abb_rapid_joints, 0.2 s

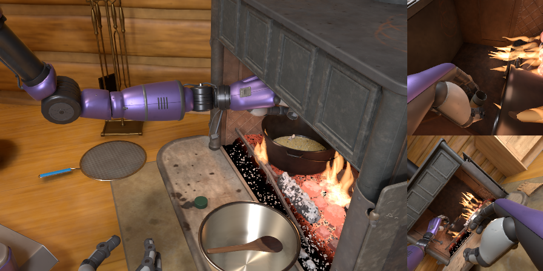R joints 46 8 -79 66 28 21 90, 618 301 304, -22 98 -5, 98 22 0, 65, tips 26 36 218, 41 127 219, 11 127 219, -17 71 116, -37 68 105. L joints 27 21 38 67 -55 21 29, 833 1015 395, 63 66 -41, -70 24 -68, 32, tips 27 -53 217, 41 -110 218, 11 -113 219, -17 -75 98, -39 -73 89. Torso joints 118. Camera 1059 -185 1065, -37 75 -56, 90 44 0
T_ROB_R: MoveAbsJ [46.1,8.0,-78.7,66.1,27.7,20.9,90.4], vmax, fine, tool0;
T_ROB_R: g_MoveTo 64.8;
T_ROB_R: Set_thumb [26.5,36.4,217.5];
T_ROB_R: Set_index [41.3,127.4,219.2];
T_ROB_R: Set_middle [10.9,127.5,219.2];
T_ROB_R: Set_ring [-17.3,70.6,115.7];
T_ROB_R: Set_little [-37.5,67.9,104.6];
T_ROB_L: MoveAbsJ [26.9,21.2,38.4,67.0,-55.0,21.4,29.1], vmax, fine, tool0;
T_ROB_L: g_MoveTo 32.4;
T_ROB_L: Set_thumb [27.1,-52.9,217.1];
T_ROB_L: Set_index [41.3,-109.9,218.1];
T_ROB_L: Set_middle [10.9,-113.3,218.8];
T_ROB_L: Set_ring [-17.4,-75.2,97.7];
T_ROB_L: Set_little [-39.0,-73.3,88.7];
Set_torso [117.9];

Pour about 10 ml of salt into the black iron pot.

T_ROB_R: Set_thumb [26.5,36.5,217.5];
T_ROB_R: Set_index [41.3,127.5,219.2];
T_ROB_R: Set_middle [11.0,127.7,219.5];
T_ROB_R: Set_ring [-17.4,70.7,116.0];
T_ROB_R: Set_little [-37.0,67.9,104.5];
T_ROB_L: MoveAbsJ [26.7,21.2,38.7,66.7,-51.7,20.5,34.4], vmax, fine, tool0;
T_ROB_L: g_MoveTo 17.5;
T_ROB_L: Set_thumb [28.3,-78.8,209.1];
T_ROB_L: Set_index [39.8,-99.0,215.1];
T_ROB_L: Set_middle [10.8,-99.6,214.1];
T_ROB_L: Set_ring [-17.6,-75.6,97.2];
T_ROB_L: Set_little [-38.3,-73.3,88.8];
